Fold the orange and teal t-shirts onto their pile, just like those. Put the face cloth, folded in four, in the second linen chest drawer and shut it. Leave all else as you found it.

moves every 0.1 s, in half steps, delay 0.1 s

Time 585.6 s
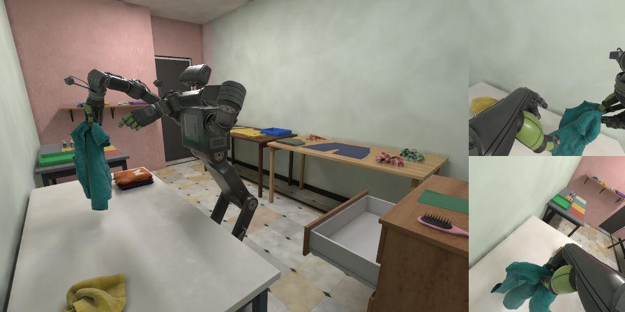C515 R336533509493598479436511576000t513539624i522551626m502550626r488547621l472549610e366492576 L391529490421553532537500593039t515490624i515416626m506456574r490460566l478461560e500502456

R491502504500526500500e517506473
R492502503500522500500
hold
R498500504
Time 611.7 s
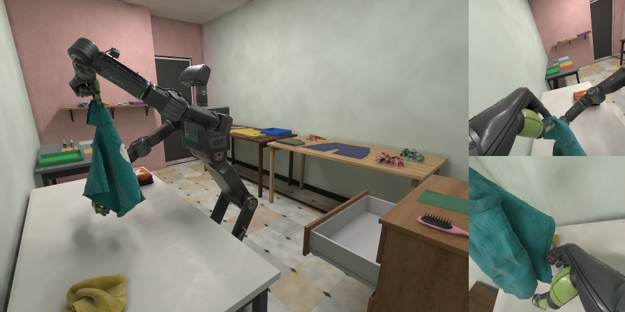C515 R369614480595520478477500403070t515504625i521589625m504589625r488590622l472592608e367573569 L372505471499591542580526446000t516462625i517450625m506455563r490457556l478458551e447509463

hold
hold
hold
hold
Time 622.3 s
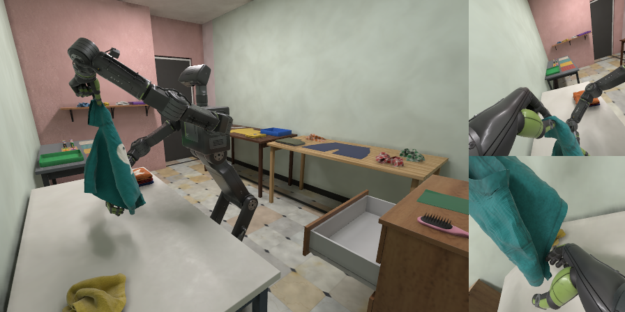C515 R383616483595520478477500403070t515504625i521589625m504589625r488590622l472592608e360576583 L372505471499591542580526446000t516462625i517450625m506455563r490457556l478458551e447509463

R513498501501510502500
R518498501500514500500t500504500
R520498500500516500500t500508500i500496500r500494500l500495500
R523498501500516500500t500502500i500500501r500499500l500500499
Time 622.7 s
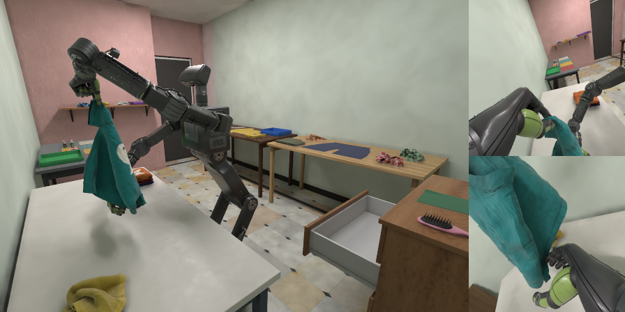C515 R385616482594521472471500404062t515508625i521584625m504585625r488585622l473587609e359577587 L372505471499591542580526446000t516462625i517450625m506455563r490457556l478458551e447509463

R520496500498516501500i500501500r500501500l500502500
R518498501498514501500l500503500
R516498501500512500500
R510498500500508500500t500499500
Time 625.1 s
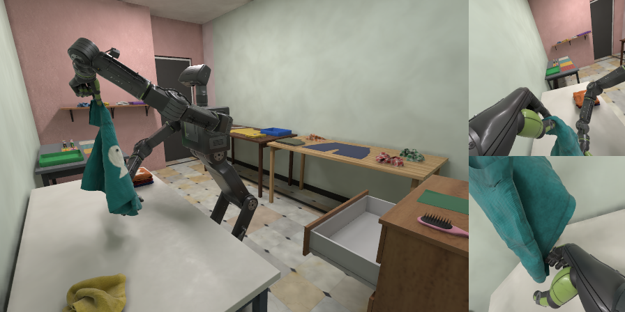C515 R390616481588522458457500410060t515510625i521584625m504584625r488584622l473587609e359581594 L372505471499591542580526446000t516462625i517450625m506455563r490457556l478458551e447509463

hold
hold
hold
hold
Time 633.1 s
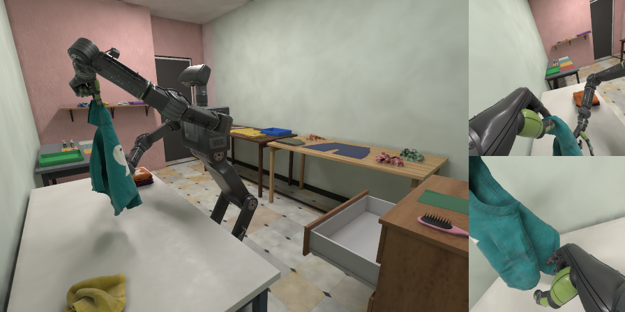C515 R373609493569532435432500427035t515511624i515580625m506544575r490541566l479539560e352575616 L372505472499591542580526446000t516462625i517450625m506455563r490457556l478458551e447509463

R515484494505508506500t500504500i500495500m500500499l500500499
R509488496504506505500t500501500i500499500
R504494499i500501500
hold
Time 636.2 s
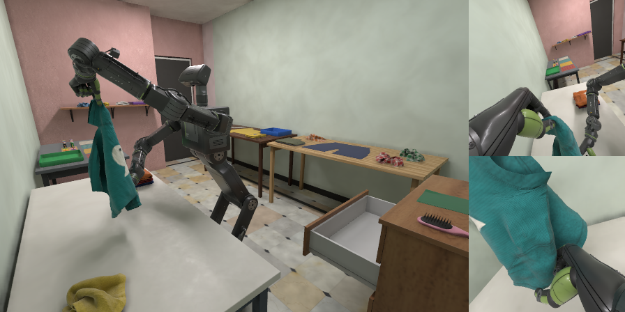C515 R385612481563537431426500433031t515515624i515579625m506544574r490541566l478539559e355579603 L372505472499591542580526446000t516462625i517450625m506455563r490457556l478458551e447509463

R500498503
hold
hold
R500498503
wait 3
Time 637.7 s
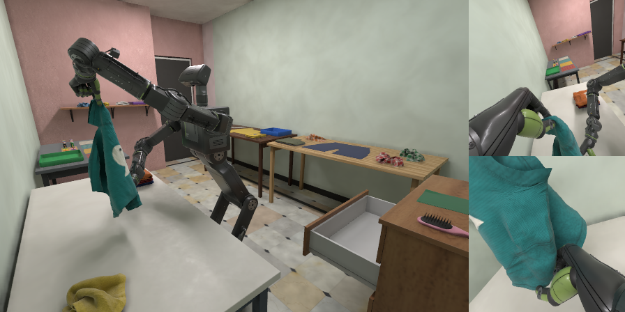C515 R385613480562537431426500433024t515519624i515574626m506543574r490541566l478539559e356580602 L372505472499591542580526446000t516462625i517450625m506455563r490457556l478458551e447509463

R506504498t500504500i500495500m500500501
R504502499t500504500i500495500
Rt500504500i500495500
Rt500504500i500494500
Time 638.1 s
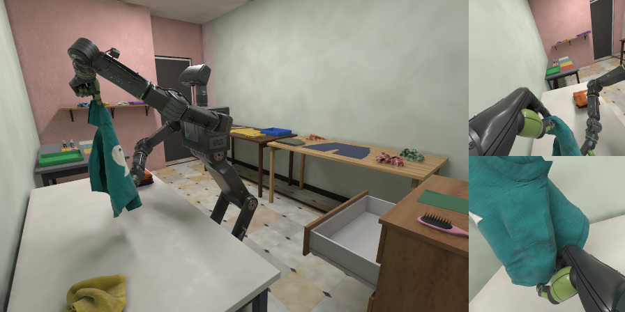C515 R386614480563537432427500432017t515523624i516568626m506543574r490541566l478539559e357581602 L372505472499591542580526446000t516462625i517450625m506455563r490457556l478458551e447509463

Rt500504500i500494500
Rt500504500i500494500
Rt500504500i500494500
Rt500504500i501494500
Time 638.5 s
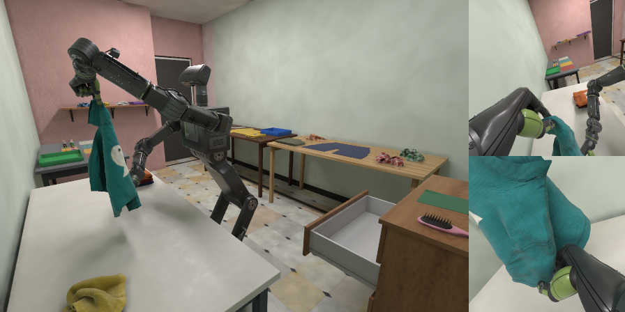C515 R386614480563537432427500432008t515529624i516560626m506543575r490541566l478539559e357581602 L372505472499591542580526446000t516462625i517450625m506455563r490457556l478458551e447509463

Rt500504500i501494500
Rt500505500i501494500
Rt500505500i501494499
Rt500505500i501494498
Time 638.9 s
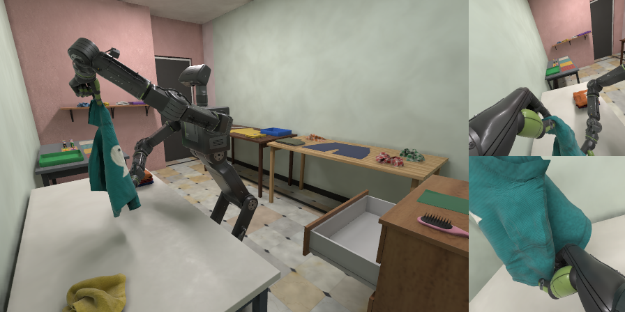C515 R386614480563537432427500432000t515534624i517553626m506543575r490541566l478539559e357581602 L372505472499591542580526446000t516462625i517450625m506455563r490457556l478458551e447509463

Rt500505500i501495499
Rt499506500i500496499
Rt500507500
Rt500508499
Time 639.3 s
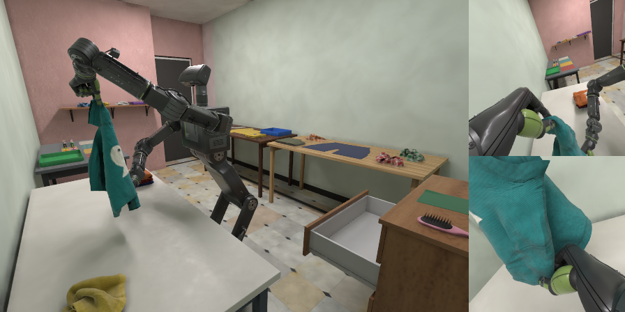C515 R386614480563537432427500432000t515537625i517552626m506543575r490541566l478539559e357581602 L372505472499591542580526446000t516462625i517450625m506455563r490457556l478458551e447509463

Ri500497499
Rt502520492i503482493m500500498r500500499l501500499
Rt504534483i506468483m500500497r500500497l501500497
Rt505542476i508461475m500500497
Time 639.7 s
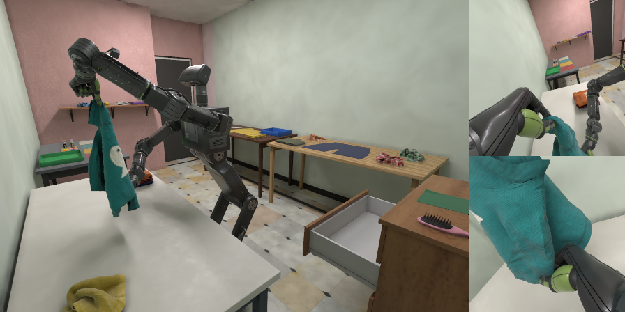C515 R386614480563537432427500432000t516538626i518552626m506544573r490540565l479539559e357581602 L372505472499591542580526446000t516462625i517450625m506455563r490457556l478458551e447509463

Ri507461475m500500497r500500497l501500497
Rm500500497r500500497
Rm500500497l501501498
Rm500500497r500501497l500500498
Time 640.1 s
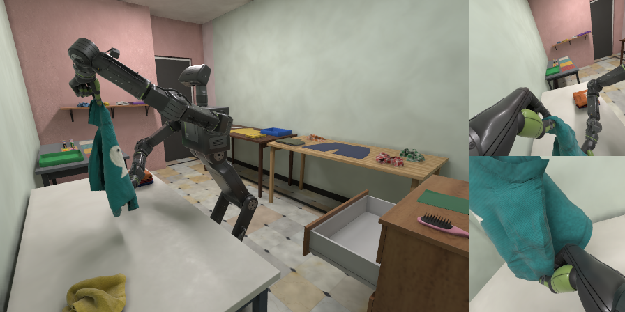C515 R386614480563537432427500432000t515539625i517552626m506544569r490540561l479540555e357581602 L372505472499591542580526446000t516462625i517450625m506455563r490457556l478458551e447509463

Rm500500497l500500498
Rm500500497r500501497l500500498
Rm500500497l500501498
Rm500500497r500501498
Rm500501498l500501499
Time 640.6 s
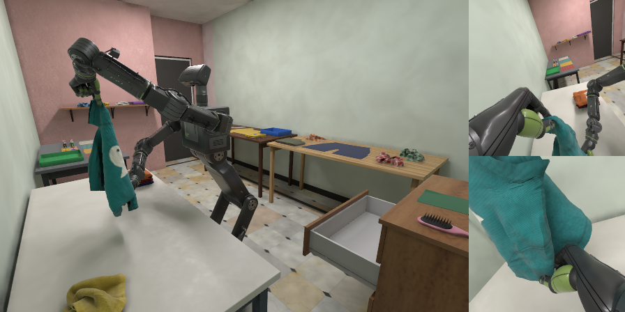C515 R386614480563537432427500432000t515539625i517552626m506544565r490541558l478540552e357581602 L372505472499591542580526446000t516462625i517450625m506455563r490457556l478458551e447509463

Rr500501499l500501499
Rr500501499
hold
R501498504
R490494517502502503500 L504498502500496500500
R478492531505502506500 L507498500499492498500
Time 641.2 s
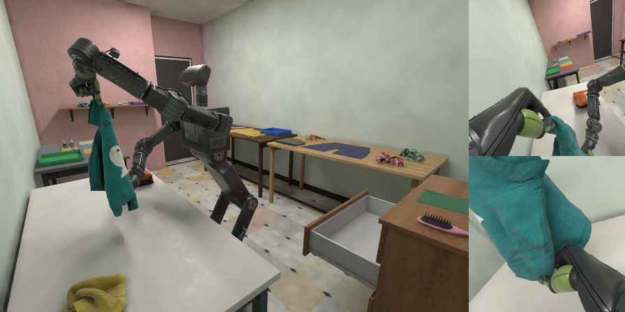C515 R386614480563538432427500432000t515539625i517552626m506545563r490543556l478542551e357581602 L372505472499591542580526446000t516462625i517450625m506455563r490457556l478458551e447509463

R473488537503502508500 L507498500497490500500
R470488540503502508500 L506500498497490500500
R466486542504502509500 L506500495498488501500
R462484543504500509500 L506500495498488501500i508538475
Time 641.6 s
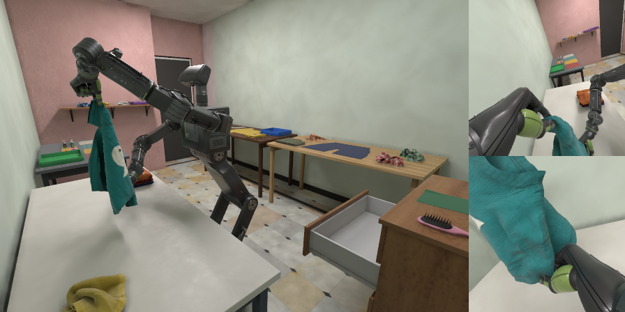C515 R379612488559543432425498434000t515539625i517552626m506545563r490543556l478542551e353576608 L373505470496591541584525452000t516462625i517450625m506455563r490457556l478458551e450510461

R462482543504500509500e475454533 L506500495499488498500
R463480544505502511500 L508500494499488498500
R461476546504502512500 L508500494497486500500
R459476545504502512500 L508500494497486500500
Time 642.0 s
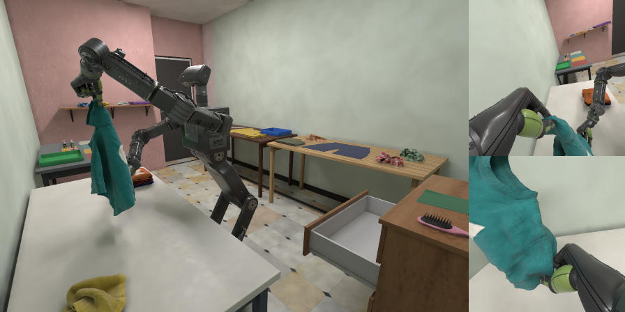C515 R370609497555550433425494434000t515539625i517552626m506545563r490543556l478542551e348567616 L374506469493592539588524460000t516462625i517450625m506455563r490457556l478458551e454511458

R457474543507502512500 L508502494497486500500t504459477e523498491
R459474542507502512500 L507502492497484500500
R456470542507504512500 L506502491497484500500
R456468542507504512500 L507502490497484500500
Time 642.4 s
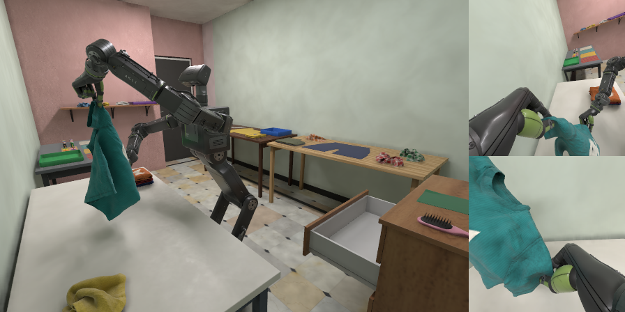C515 R361604506549558434424490435000t515539625i517552626m506545563r490543556l478542551e345557624 L375507466489593536593523470000t515461625i517449625m506455563r490457556l478458551e460511456

R453462541505502514500 L507504492497484500500
R452460540505502514500e496434528 L509504491497484500500
R452454535507502512500 L507504490497484500500t506460478
R450450534507502512500 L506504488497482500500
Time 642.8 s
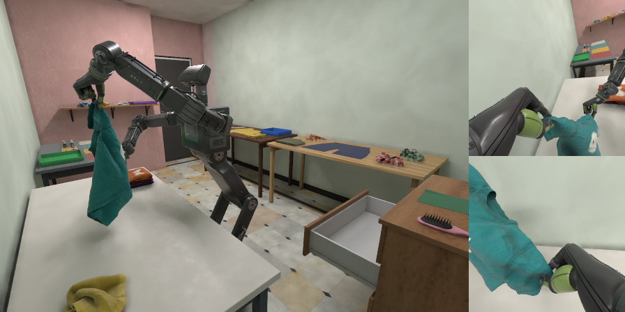C515 R350597515541565436424485437000t515539625i517552626m506545563r490543556l478542551e344545632 L376508464486593533596522481000t515461625i517449625m506455563r490457556l478458551e465512454

R451450531508504514500 L506506488497482500500
R452448530506504515500 L506506488497482500500i508538475
R457446526506504515500 L506506488498482501500
R459448525507504512500 L506506488500482503500
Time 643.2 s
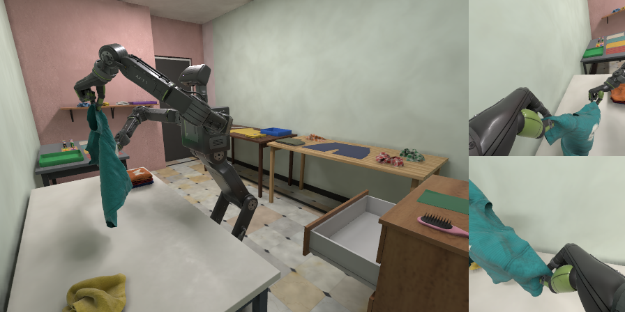C515 R338587522532572438424480438000t515539625i517552626m506545563r490543556l478542551e345530637 L376510461482594529598521493000t515461625i517449625m506455563r490457556l478458551e469513452

R462444523508506514500 L508508487501482504500
R461442521506506515500 L508510487501480509500
R463442520506506515500 L505512486501480509500
R464442519506506515500 L505514486503482508500
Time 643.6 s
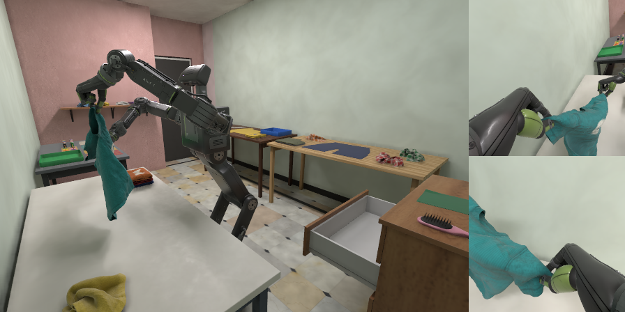C515 R329575527521578441424475440000t515539625i517552626m506545563r490543556l478542551e348516639 L377512458474593526597525507000t515461625i517449625m506455563r490457556l478458551e475515451

R466440515506508515500 L504514485503482508500
R469440512507508512500e520450497 L504516485501482509500
R476440508507506512500e517462500 L502516486501482509500
R481444504505506514500e515470497 L502518486503482508500
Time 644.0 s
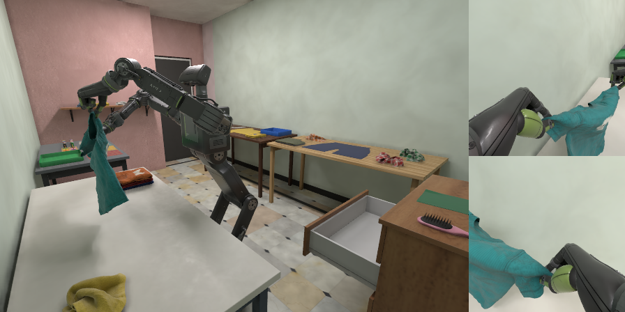C515 R321563530510582444424470443000t515539625i517552626m506545563r490543556l478542551e352504639 L377516454465591524593530521000t515461625i517449625m506455563r490457556l478458551e481518449

R484446502505506514500e512470493 L501518484503482508500e523508501
R487448499507506512500e513472491 L499520486501482509500
R488446497505504511500e512472489 L499516486501484509500
R489448495505504511500e512472489 L499518486502484506500
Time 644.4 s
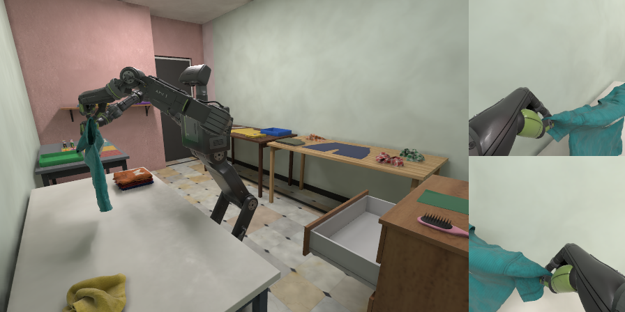C515 R317553530501585447424466444000t515539625i517552626m506545563r490543556l478542551e356497639 L376520451458588521588535532000t515461625i517449625m506455563r490457556l478458551e486521448

R489450498505504511500e510478490 L499518486502484506500
R492452499504504509500e509484491 L499520488502486506500
R492456499504504509500e505490494 L499518488502486506500
R493456498504504509500e502494493 L499516488500486507500
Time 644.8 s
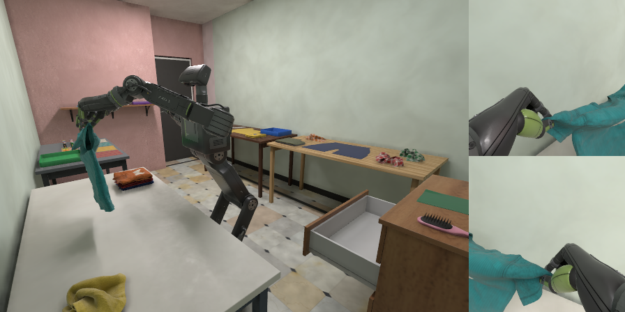C515 R314543529493587450425462445000t515539625i517552626m506545563r490543556l478542551e358492638 L375524447452586517582538542000t515461625i517449625m506455563r490457556l478458551e489523448

R495458496504504509500e499498496 L499516488502488506500
R495460496504504509500e496502495 L499516488502488506500
R496464498503504508500e495506496 L500514490501488504500
R496468498502502506500e495506496 L500512493501490504500
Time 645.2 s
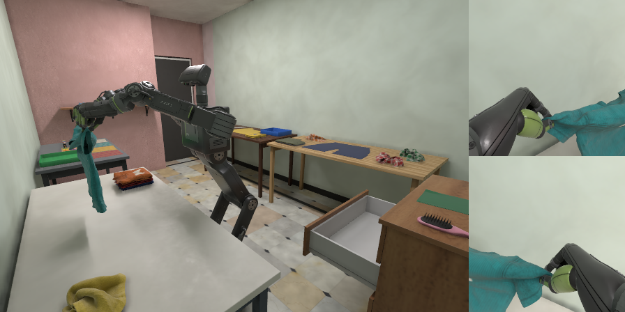C515 R312534528485588454427459446000t515539625i517552626m506545563r490543556l478542551e359491637 L375529444446583513575541551000t515461625i517449625m506455563r490457556l478458551e491525448

R498478501501502504500e495504496 L499506496
R501490502e498502497
L501498502500498500500
L502498503
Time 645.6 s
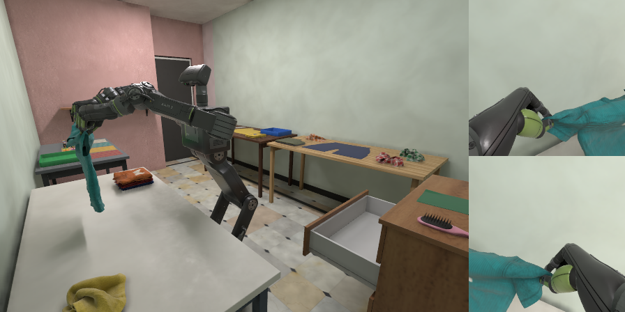C515 R311530527482588455427458446000t515539625i517552626m506545563r490543556l478542551e358492637 L374530443444582511573542554000t514460624i517448626m506455563r490457556l478458551e492526448

hold
hold
hold
hold
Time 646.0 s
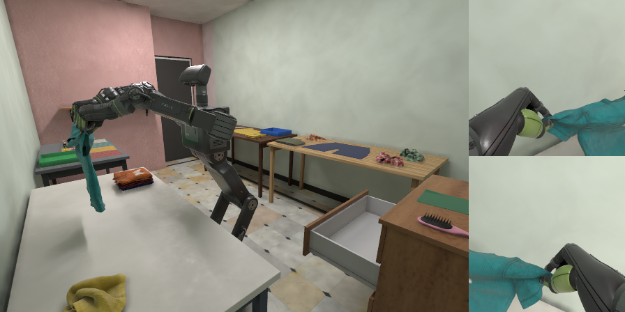C515 R311530527482588455427458446000t515539625i517552626m506545563r490543556l478542551e358492637 L374530443444582511573542554000t514460624i517448626m506455563r490457556l478458551e492526448

hold
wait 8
R485500489500500503500e485512483 L485500489497500502500
R465504476498500504500e476522471 L465504476495500504500
R456510470498500504500e471528464 L455510469495500504500
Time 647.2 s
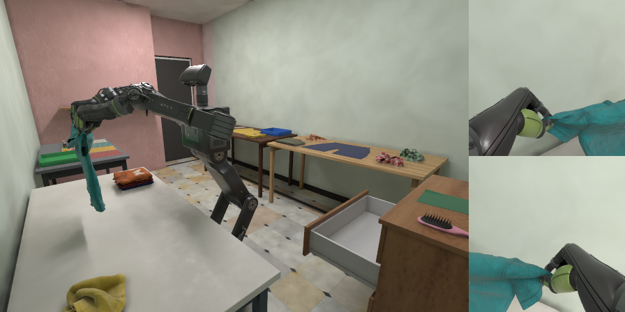C515 R310530526481587455427457446000t515539625i517552626m506545563r490543556l478542551e357493636 L373530442444582510572543554000t514460624i517448626m506455563r490457556l478458551e491526448

R458512469498500507500e472532466 L458510469495498504500
R460512472496502508500e475534469 L463510473494498505500
R465512476496502508500e478534469 L467512475491498504500
R469514478496502508500e480530470 L468514476491498504500
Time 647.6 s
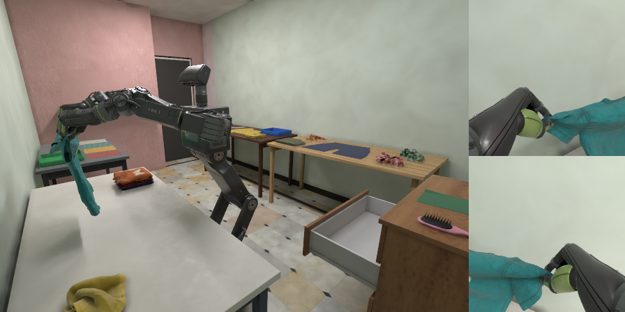C515 R299534518477586453429453448000t515539625i517552626m506545563r490543556l478542551e351499629 L362534434442581506571547553000t514460624i517448626m506455563r490457556l478458551e483527448

R470518480496500508500 L469516478492498506500
R473522480496500508500 L473522480494498505500
R478526484496502508500 L478526484492498506500
R485526489496502508500 L485528489492498506500
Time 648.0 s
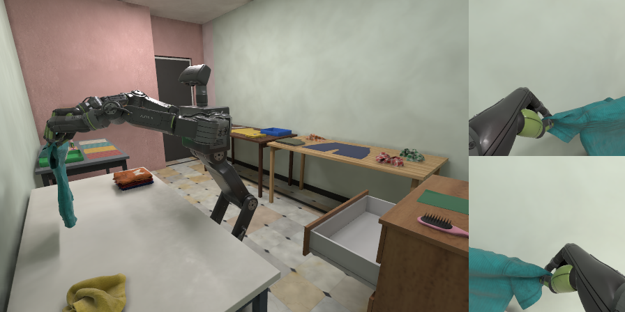C515 R293538514473583452431448449000t515539625i517552626m506545563r490543556l478542551e348505623 L356537429439579501569552551000t514460624i517448626m506455563r490457556l478458551e477529448

R491528494497502510500 L491528494492498506500
R498532501496502508500 L498530501494498505500
R508538507 L508536507497498502500
R515546514 L517544513498498501500
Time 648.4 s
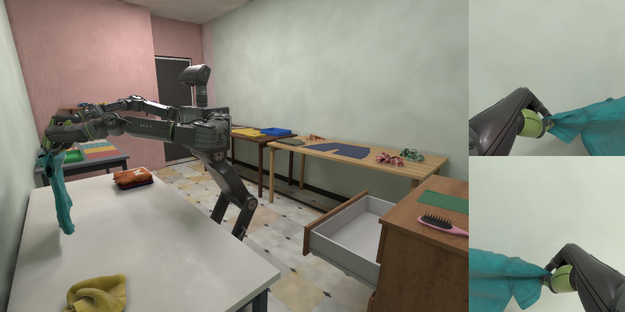C515 R291545512468580450434443451000t515539625i517552626m506545563r490543556l478542551e345512622 L353545427436577496566557549000t514460624i517448626m506455563r490457556l478458551e476534448

R524554519 L525552517
R532558524e495534521 L532558524
R536562526 L536562528
R538562529 L538562529e534536502
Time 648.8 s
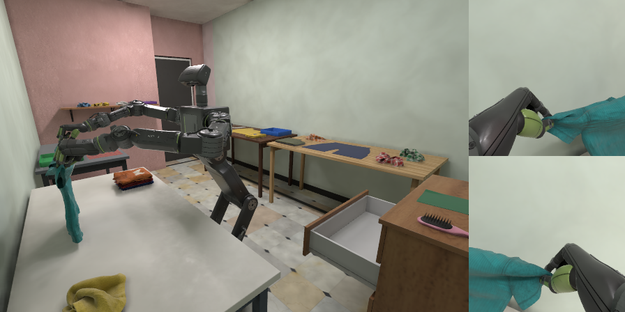C515 R295556515467580450434443451000t515539625i517552626m506545563r490543556l478542551e344520627 L358556430436577495566557549000t514460624i517448626m506455563r490457556l478458551e481541447

R538562529 L538562529e535532504
R540560530 L540562530
R541562532 L541560532
R545562534 L544560533
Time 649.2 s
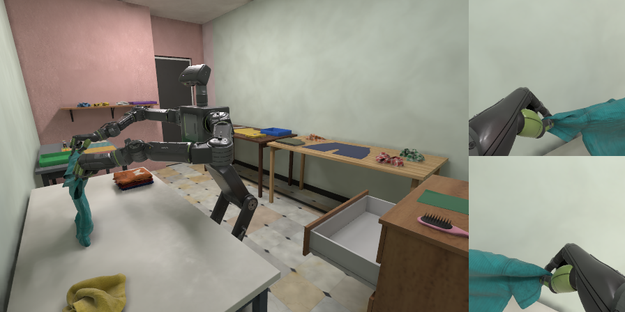C515 R304571522468580450434443451000t515539625i517552626m506545563r490543556l478542551e344529633 L367572437436577495566557549000t514460624i517448626m506455563r490457556l478458551e490549448

R548562535 L548560535
R550564538501500502500 L550564538
R551562539e509528526 L551562539
R551560539 L551560539498500501500
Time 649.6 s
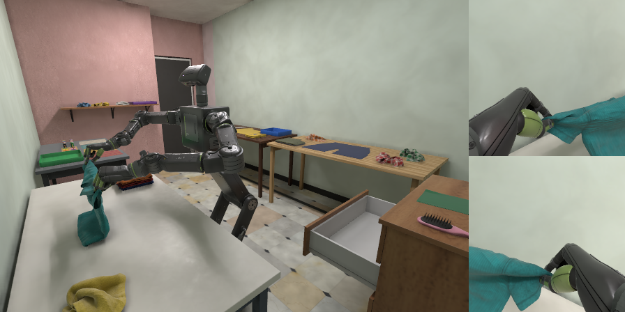C515 R315585530467580450434442451000t515539625i517552626m506545563r490543556l478542551e345538639 L377585445436577495566557549000t514460624i517448626m506455563r490457556l478458551e499556451

R553560538 L554560540
R551558539 L553558538
R551556539 L550554538e537514517
R550554538 L550552538e535510517
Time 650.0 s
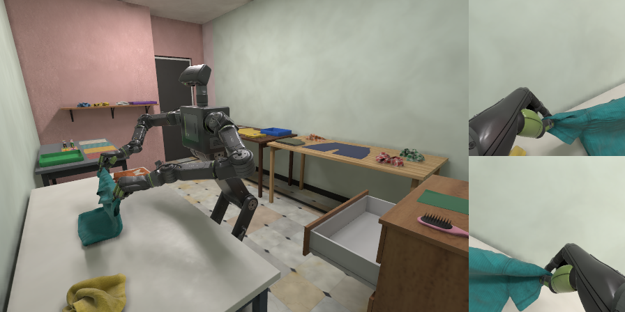C515 R326598538467580450434442451000t515539625i517552626m506545563r490543556l478542551e348544645 L389598453436577495566558549000t514460624i517448626m506455563r490457556l478458551e509563455

R549550536 L549550536e535510517
R549548536 L546546536
R548546535 L546544536
R545542534500498500500e510520507 L545542534
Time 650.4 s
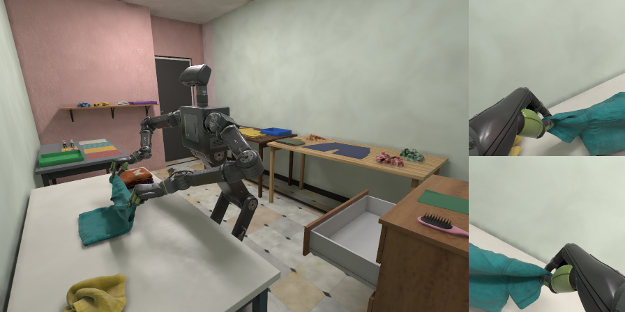C515 R336609546467580450434443451000t515539625i517552626m506545563r490543556l478542551e351550649 L399609461436577495566558549000t514460624i517448626m506455563r490457556l478458551e517565459

R545540534e509516509 L544540533
R544538533e508516507 L542538531
R541538532 L542536531
R541536532 L542534531
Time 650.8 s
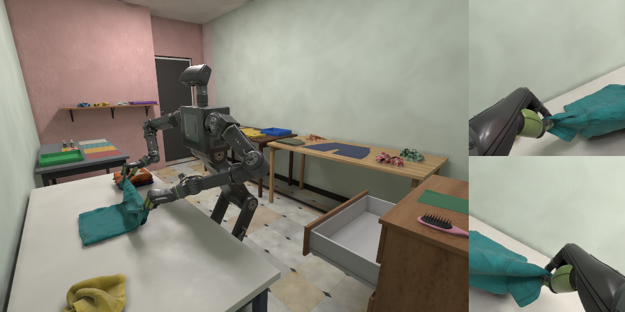C515 R346618553468580450434443451000t515539625i517552626m506545563r490543556l478542551e353554651 L409618468436577495566558549000t514460624i517448626m506455563r490457556l478458551e522566463

R540532530 L541532529
R538530529 L538532529
R536530528 L537530527
R534528527 L536526526501500502500
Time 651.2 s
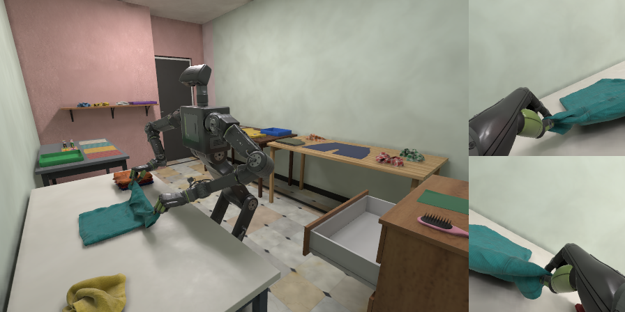C515 R354625559468580450434443451000t515539625i517552626m506545563r490543556l478542551e355559652 L417625474436577495566558549000t514460624i517448626m506455563r490457556l478458551e527567466

R534526527 L535524524
R532522526e503512498 L532524524
R530520525e503512498 L529522523
R528520522 L528520522
